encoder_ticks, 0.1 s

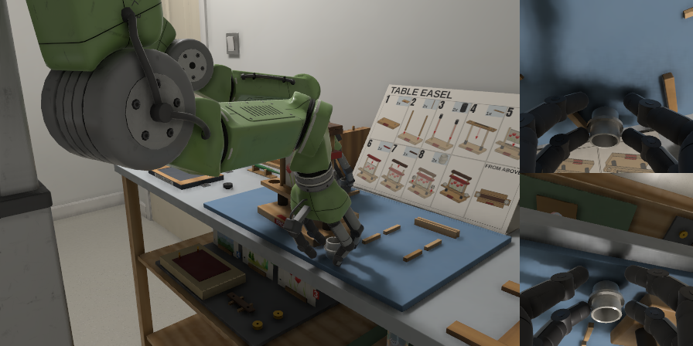R joints -16 -47 43 89 21 -75 -69, 365 -118 36, 35 10 -93, -27 96 0, 31, tips 19 -23 146, 18 25 146, -18 25 146, -18 -23 146. L joints -4 18 21 44 28 -70 -93, 654 120 36, 37 -16 -91, 40 92 0, 31, tips 19 23 147, 18 -24 146, -18 -24 147, -18 23 147. Torso joints 790. Base. Camera -145 -584 381, 59 76 -29, 79 -62 -2
1871,1508,2543,3062,2288,1197,1260,31,19,-23,146,18,25,146,-18,25,146,-18,-23,146,1998,2247,2283,2544,2368,1257,991,31,19,23,147,18,-24,146,-18,-24,147,-18,23,147,790,0,0,2048

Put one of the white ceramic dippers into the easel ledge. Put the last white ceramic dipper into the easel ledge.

1871,1508,2543,3062,2288,1197,1260,25,19,-21,146,18,21,146,-18,22,146,-18,-20,146,1998,2247,2284,2545,2368,1257,991,25,19,20,146,18,-22,145,-18,-21,146,-18,20,146,790,0,0,2048
